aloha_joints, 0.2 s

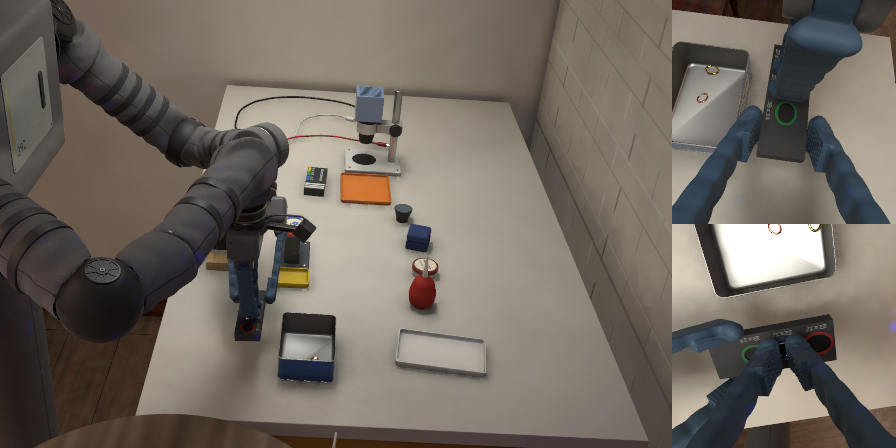R joints 76 38 -81 113 -141 114 35, 474 -131 97, 5 0 -100, 1 -100 0, 5. L joints 39 20 -48 108 -141 90 -55, 473 -81 86, 6 -70 -71, -100 -3 -5, 39. Camera 610 -1240 944, -1 85 -52, 100 5 7
[0.684, 0.350, -0.833, 1.880, -2.463, 1.565, -0.968, 0.31, 1.325, 0.663, -1.415, 1.976, -2.455, 1.996, 0.614, 0.04]

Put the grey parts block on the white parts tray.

[0.683, 0.350, -0.832, 1.881, -2.463, 1.565, -0.968, 0.24, 1.348, 0.665, -1.409, 1.983, -2.440, 2.016, 0.610, 0.21]
